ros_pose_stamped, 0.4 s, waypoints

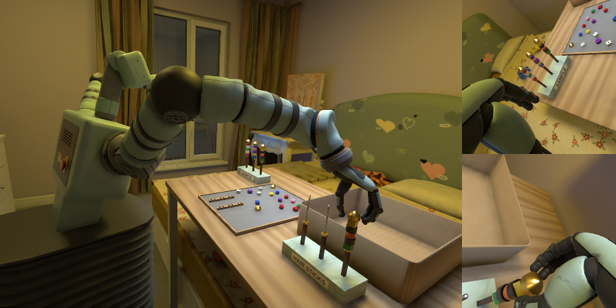R 388 -684 972, -1 1 -100, 46 -89 -1, 31, tips 13 17 105, 18 61 106, 3 61 106. L 529 241 1078, 0 0 -100, -77 64 0, 81, tips 13 10 103, 18 -89 104, 3 -90 105. Base. Camera -140 -858 1209, 66 71 -23, 74 -67 5
right_pose: {position: {x: 0.3878, y: -0.6837, z: 0.9724}, orientation: {x: -0.972, y: -0.235, z: 0.002, w: 0.004}}
right_gripper: {position: 0.0314}
right_thumb: {thumb_x: 0.0129, thumb_y: 0.0171, thumb_z: 0.1046}
right_index: {index_x: 0.0178, index_y: 0.0611, index_z: 0.1057}
right_middle: {middle_x: 0.0034, middle_y: 0.0612, middle_z: 0.1056}
left_pose: {position: {x: 0.5293, y: 0.2407, z: 1.0776}, orientation: {x: 0.424, y: -0.906, z: 0.002, w: 0.001}}
left_gripper: {position: 0.0806}
left_thumb: {thumb_x: 0.0128, thumb_y: 0.0103, thumb_z: 0.1033}
left_index: {index_x: 0.0178, index_y: -0.0890, index_z: 0.1043}
left_middle: {middle_x: 0.0034, middle_y: -0.0895, middle_z: 0.1052}
base: {forward: 0.0000, left: 0.0000, turn_left: 0.000}

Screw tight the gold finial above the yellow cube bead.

right_pose: {position: {x: 0.3883, y: -0.6839, z: 0.9725}, orientation: {x: -0.788, y: -0.616, z: 0.000, w: 0.002}}
right_gripper: {position: 0.0304}
right_thumb: {thumb_x: 0.0130, thumb_y: 0.0185, thumb_z: 0.1046}
right_index: {index_x: 0.0178, index_y: 0.0597, index_z: 0.1057}
right_middle: {middle_x: 0.0034, middle_y: 0.0602, middle_z: 0.1056}
left_pose: {position: {x: 0.5297, y: 0.2401, z: 1.0777}, orientation: {x: 0.424, y: -0.905, z: 0.001, w: 0.000}}
base: {forward: 0.0001, left: -0.0001, turn_left: 0.000}
